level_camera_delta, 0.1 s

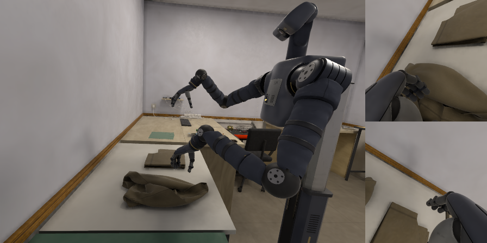R 3 116 1068, 0 100 0, -99 0 11, 96, tips 15 -12 123, 21 106 124, 4 106 125, -13 107 122, -28 104 102. L 28 376 751, -2 100 0, 80 2 -60, 49, tips 15 -15 124, 21 -78 126, 4 -79 126, -12 -80 122, -28 -82 109. Base. Camera 532, 1 20 98, 100 -6 0

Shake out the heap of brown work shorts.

R500500500 L493508500500484500498t500499500i500500500m500500500r500501500l501501500
